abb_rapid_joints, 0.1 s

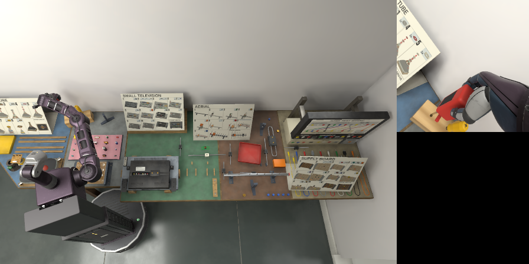R joints 98 6 -95 53 69 -68 55, 679 10 1050, 1 0 -100, 100 -4 1, 36, tips 14 16 104, 18 64 105, 4 64 105, -10 64 102, -23 59 92. Torso joints 666. Base. Camera -479 -549 2472, 40 -16 -90, -35 -94 1
MoveAbsJ [97.8,6.3,-94.8,53.0,68.8,-67.8,54.5], vmax, fine, tool0;
g_MoveTo 35.9;
Set_thumb [13.9,15.8,104.2];
Set_index [17.7,64.4,105.3];
Set_middle [3.5,64.1,105.4];
Set_ring [-10.3,63.7,102.1];
Set_little [-23.2,59.4,91.8];
Set_torso [665.9];
Set_base [0.0,0.0,0.0];

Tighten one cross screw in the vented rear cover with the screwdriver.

MoveAbsJ [101.3,7.5,-93.9,59.6,70.4,-71.1,56.3], vmax, fine, tool0;
g_MoveTo 21.4;
Set_thumb [15.7,49.6,91.4];
Set_index [17.2,44.2,100.3];
Set_middle [3.9,52.2,102.1];
Set_ring [-9.8,58.6,101.6];
Set_little [-23.1,59.2,91.8];
Set_base [-0.1,-0.1,0.0];
